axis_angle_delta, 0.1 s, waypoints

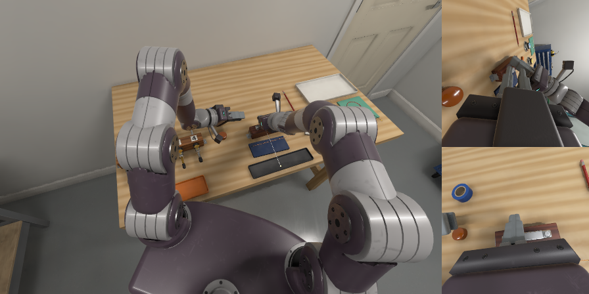R 583 19 917, 57 42 -70, 59 -80 0, 0. L 527 104 966, 62 -69 -37, -13 -56 82, 15. Camera 8 21 1565, 50 16 -85, 30 -95 0

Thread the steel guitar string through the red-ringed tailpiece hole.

right position: 2.6 1.9 0.0; rotation: -0.18 -0.77 -0.61 0.2
left position: 0.1 0.0 0.0; rotation: 0.91 -0.39 -0.12 0.6
